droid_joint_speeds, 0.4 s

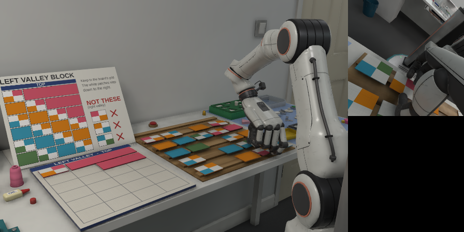R joints 28 23 93 -55 121 117, 423 -273 10, 1 1 -100, -100 6 -1, 27, tips 23 32 157, 24 98 156, 9 62 104, -14 57 93, -30 56 83. Torso joints 316. Base. Camera -243 666 479, 75 -60 -30, -62 -78 2

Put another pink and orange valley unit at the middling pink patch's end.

[0.00, -0.02, -0.01, -0.03, 0.05, -0.03, 0.92, 0.000, 0.004, -0.005, 0.000, 0.000, 0.000, 0.000, 0.000, -0.015, 0.000, 0.000, -0.013, 0.002, 0.003, -0.009, 0.000, 0.000, 0.000, 0.000]
